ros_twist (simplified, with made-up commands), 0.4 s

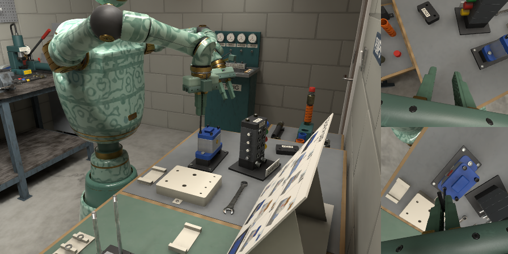R 515 -109 192, 0 0 -100, 59 81 0, 5. L 516 174 176, 48 -32 -82, -54 -84 0, 30. Base. Camera 908 -1000 506, -41 84 -35, 90 43 0

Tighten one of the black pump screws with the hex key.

right_twist: {linear: {x: 0.000, y: -0.004, z: 0.013}, angular: {x: 0.01, y: 0.00, z: 1.37}}
right_gripper: {position: 0.000}
left_twist: {linear: {x: 0.000, y: 0.000, z: 0.000}, angular: {x: 0.00, y: 0.00, z: 0.00}}
left_gripper: {position: 0.030}
cmd_vel: {linear: {x: 0.000, y: 0.000}, angular: {z: 0.000}}
